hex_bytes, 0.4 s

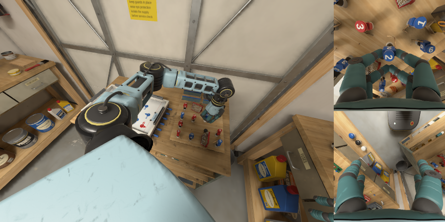R 365 313 -58, 0 100 0, -60 0 80, 112, tips 19 -66 131, 19 66 131, -19 66 131, -19 -66 131. L 240 517 371, 0 100 0, 91 0 42, 19, tips 19 17 129, 19 -18 130, -19 -5 126, -19 5 126. Base. Head 53 50. Camera 602, 0 77 64, 100 0 0

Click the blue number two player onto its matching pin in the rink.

800800800800800800000800800800800800800800800800800800800A0B4525D480F81B60FF66800800800800800800800800800800800800800800800800800
